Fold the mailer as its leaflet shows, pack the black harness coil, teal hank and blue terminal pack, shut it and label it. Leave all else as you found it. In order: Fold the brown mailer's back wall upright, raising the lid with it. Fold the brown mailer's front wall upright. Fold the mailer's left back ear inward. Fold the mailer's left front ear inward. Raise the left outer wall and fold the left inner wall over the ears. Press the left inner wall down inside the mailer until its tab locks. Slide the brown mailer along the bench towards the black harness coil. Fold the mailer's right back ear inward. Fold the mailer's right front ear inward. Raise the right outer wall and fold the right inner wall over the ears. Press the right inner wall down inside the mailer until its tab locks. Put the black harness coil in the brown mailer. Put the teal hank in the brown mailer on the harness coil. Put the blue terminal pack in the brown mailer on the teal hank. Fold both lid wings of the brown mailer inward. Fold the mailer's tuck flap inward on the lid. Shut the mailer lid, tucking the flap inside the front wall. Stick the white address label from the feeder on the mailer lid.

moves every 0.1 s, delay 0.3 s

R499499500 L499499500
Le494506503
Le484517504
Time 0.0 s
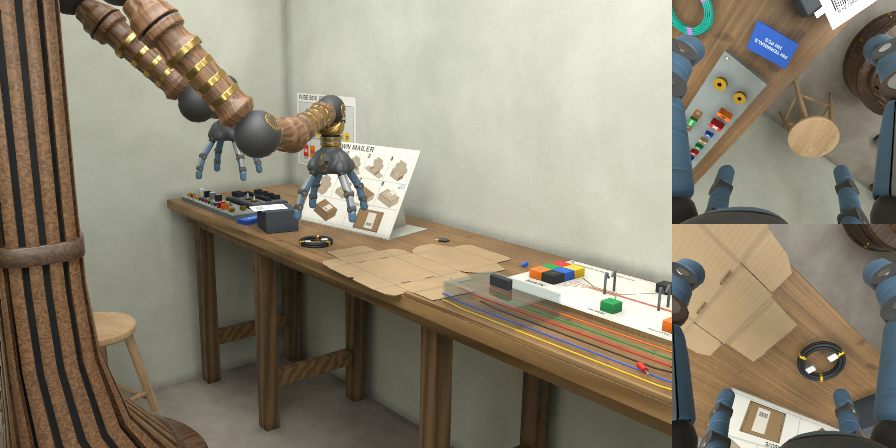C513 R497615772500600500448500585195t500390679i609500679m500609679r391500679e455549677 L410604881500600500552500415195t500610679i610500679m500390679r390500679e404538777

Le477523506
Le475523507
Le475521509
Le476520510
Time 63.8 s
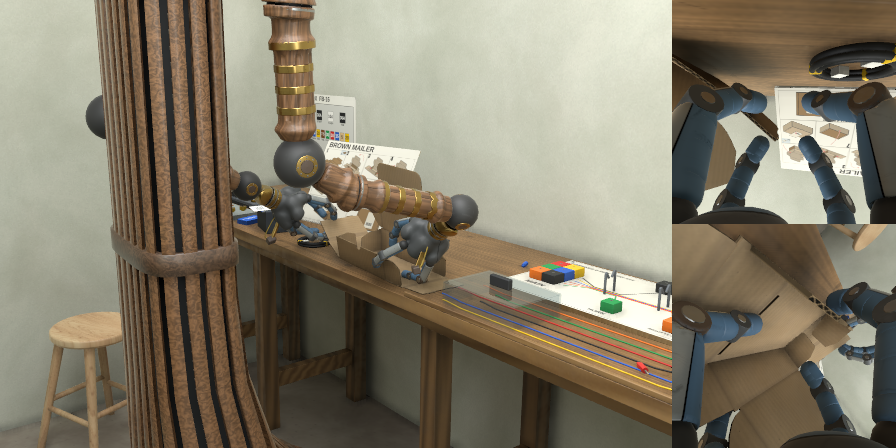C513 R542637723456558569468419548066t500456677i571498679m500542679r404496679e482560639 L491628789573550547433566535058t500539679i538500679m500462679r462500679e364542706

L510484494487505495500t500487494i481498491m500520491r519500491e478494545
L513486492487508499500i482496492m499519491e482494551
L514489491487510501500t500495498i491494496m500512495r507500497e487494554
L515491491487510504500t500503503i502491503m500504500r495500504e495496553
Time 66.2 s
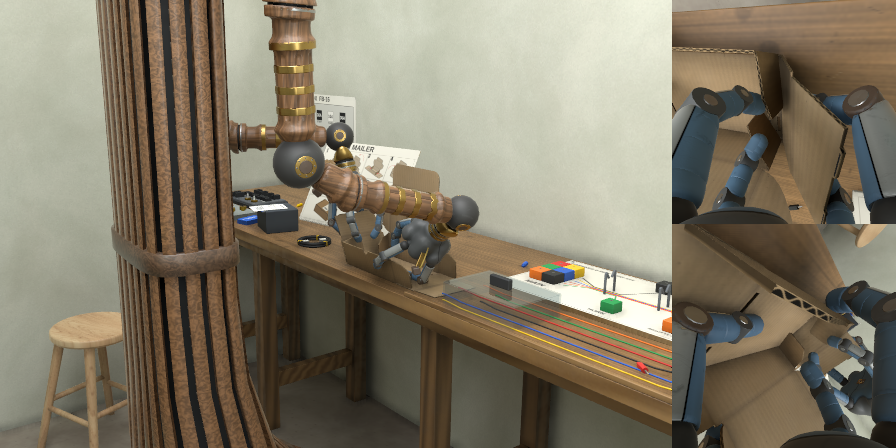C513 R543637722457558569469419549065t500457677i572494680m500542679r400501677e481560639 L517633766515598489404517521052t500535679i536499679m501463680r465500679e403554769

L499524501502500508500i498503500
Rt500490503i498509498 L499518501499500506500m499496502r501499501e516507478
Rt500485504r513508502 L499508501m500496501
Rt500479504i498509498 Li497504499
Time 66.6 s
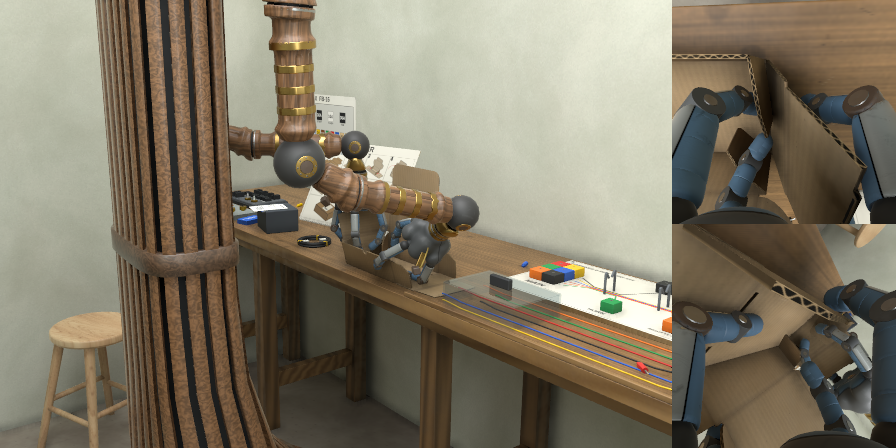C513 R543637722457558569469419549065t500457677i572495680m500542679r401503677e481560639 L517643765501600499402502521048t500535679i536498679m500467678r465500679e413557762

Rt500476504i494509498r513507502 Li497504499
Rt500475505i491507499r513508502 Li496505499r500501500
R496503503t500474505i488504500 L499502501m499498501
R497502503 L499499501
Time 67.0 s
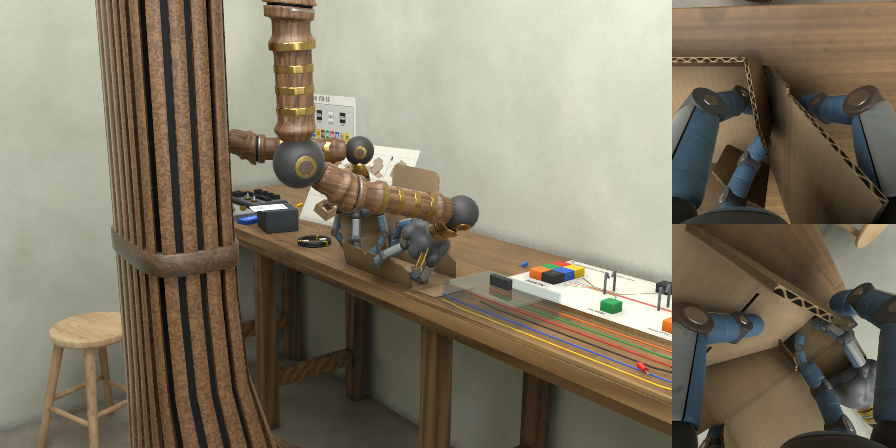C513 R543637722458558569469419549064t500458677i574502678m500542679r401504677e481560639 L517643765501600499402501520050t500535679i536498679m500465679r466499680e414558759

R498501504 L498497502i496505498r500500499
R498500504 L496497504i496505498m500499500
R499500503 L495497506i496505498r499500499
R501500502 L493497508
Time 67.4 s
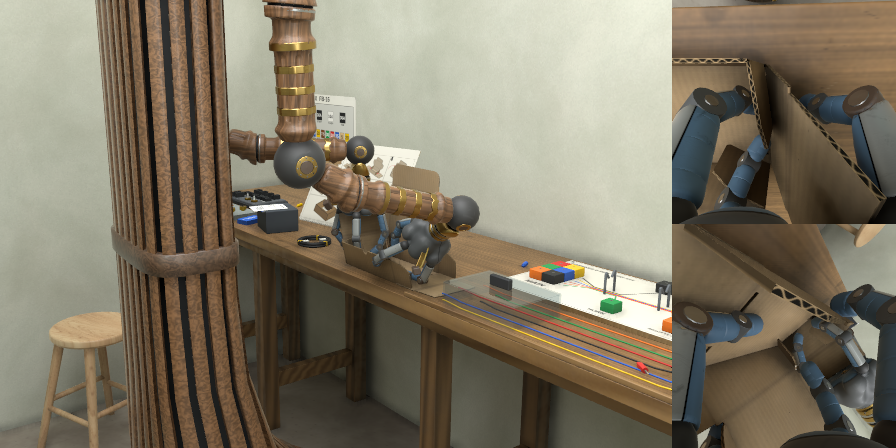C513 R543637723456557569470418549066t500457677i573502679m500542679r402506677e482560639 L517642766501600500402501520051t500535679i536499679m499464680r466500679e414558759

L492498510i494506498m500500499
R502501499t500494502i496498500 L492499511i493506497m500501500
Rt500490502i493497499r512506501 L491499512i491507497
Rt500487502i491495499r512506501 L490499513i489508496m500501500
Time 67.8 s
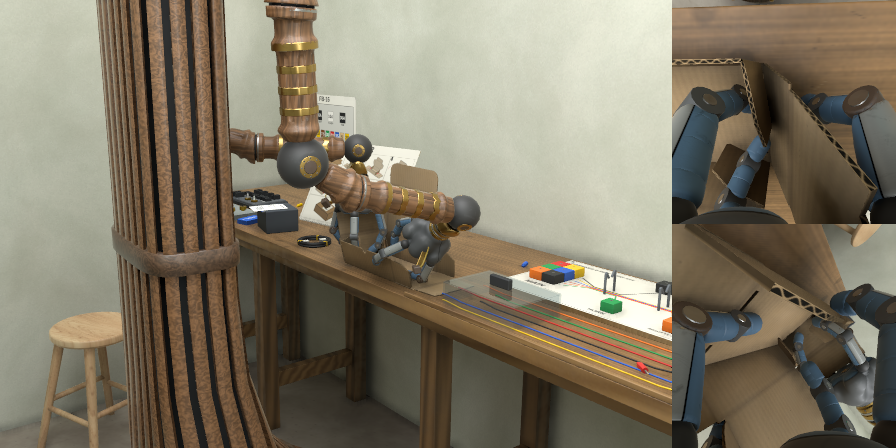C513 R543636724455556569470417548067t500456677i573502679m500542679r403508677e483560639 L515642769501600499402501521051t500535679i540498681m500464679r465500678e412557761

R502501498t500482502i488494499r511505501 L492500510i488509495
Rt500479503i486495499r512505501 Li486510495
Rt500476504i486498499r512505501 Li485511494m500502499r500500501
Li484511494
